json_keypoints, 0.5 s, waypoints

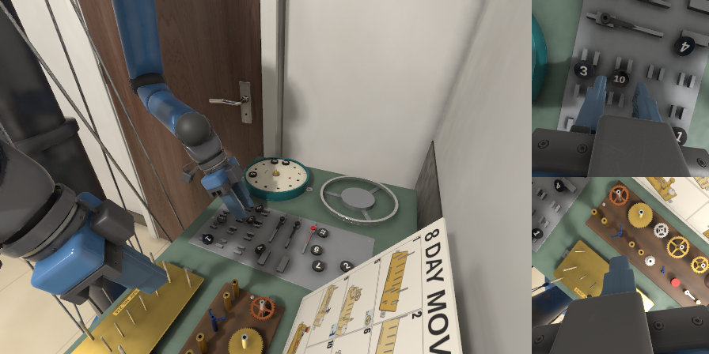R 345 -219 189, 34 31 -89, 67 -74 0, 0. L 339 93 45, 48 -3 -88, -8 -100 -1, 34. Base. Camera 544 -371 477, -25 79 -56, 96 29 -2
{"right": {"points": [305.0, -255.7, 296.0, 338.8, -211.6, 189.2, 352.2, -226.5, 189.1]}, "left": {"points": [281.5, 96.0, 150.6, 337.1, 65.7, 45.1, 341.4, 119.5, 45.8]}, "base": [0.0, 0.0, 0.000]}

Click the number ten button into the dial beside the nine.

{"right": {"points": [305.0, -255.8, 295.9, 338.8, -211.7, 189.0, 352.2, -226.5, 189.0]}, "left": {"points": [293.6, 98.1, 126.6, 350.4, 66.1, 22.3, 354.7, 119.9, 22.1]}, "base": [0.0, 0.1, 0.000]}
